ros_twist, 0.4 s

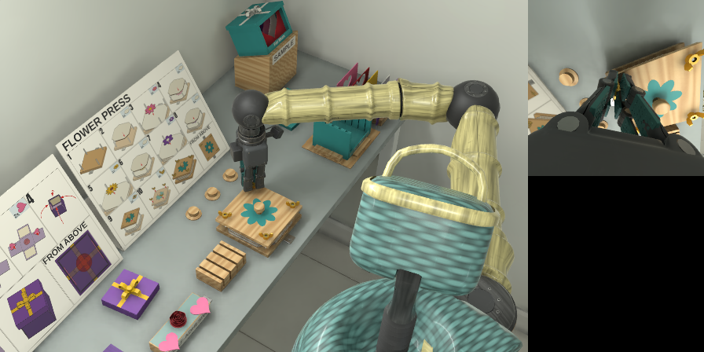R 723 -211 867, 0 0 -100, -96 29 0, 7. Base. Camera -290 462 2143, 57 -40 -72, -57 -82 0

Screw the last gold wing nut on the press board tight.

twist: {linear: {x: 0.000, y: 0.000, z: 0.000}, angular: {x: -0.01, y: 0.02, z: 0.01}}
gripper: {position: 0.040}
cmd_vel: {linear: {x: 0.000, y: 0.000}, angular: {z: 0.000}}
